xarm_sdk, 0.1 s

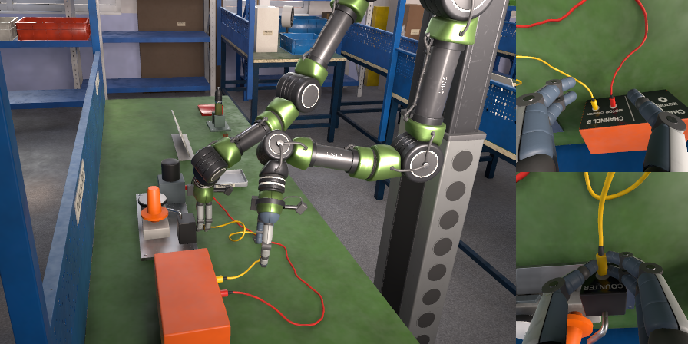R 573 -69 852, 5 0 -100, -1 100 0, 8, tips 0 -12 145, 12 13 146, -12 12 146. L 472 237 953, 6 -2 -100, 27 96 0, 74, tips 0 46 146, 12 -45 147, -12 -45 147. Base. Camera 751 1144 1571, -25 -88 -41, -97 26 4
right.set_servo_cartesian([572.5, -69.5, 852.2, -179.8, 2.9, -179.2])
right.set_gripper_position(53)
right.move_thumb(0.0, -12.4, 144.8)
right.move_index(11.5, 12.9, 145.7)
right.move_middle(-11.5, 12.0, 145.9)
left.set_servo_cartesian([471.7, 237.4, 953.2, -179.9, 3.9, 164.6])
left.set_gripper_position(501)
left.move_thumb(0.0, 46.3, 145.8)
left.move_index(11.5, -45.4, 146.8)
left.move_middle(-11.5, -44.8, 147.1)
base.move(0.0, 0.0, 0.0)

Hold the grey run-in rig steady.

right.set_servo_cartesian([591.2, -69.0, 853.7, -179.9, 3.5, -179.2])
right.set_gripper_position(0)
right.move_thumb(0.0, 21.6, 122.7)
right.move_index(11.5, -13.1, 131.7)
right.move_middle(-11.5, -16.8, 131.1)
left.set_servo_cartesian([473.3, 237.2, 952.6, -179.8, 3.7, 164.6])
left.set_gripper_position(508)
left.move_thumb(0.0, 46.0, 146.0)
left.move_index(11.5, -45.7, 146.7)
left.move_middle(-11.5, -45.2, 147.1)
base.move(-0.2, 0.0, 0.0)
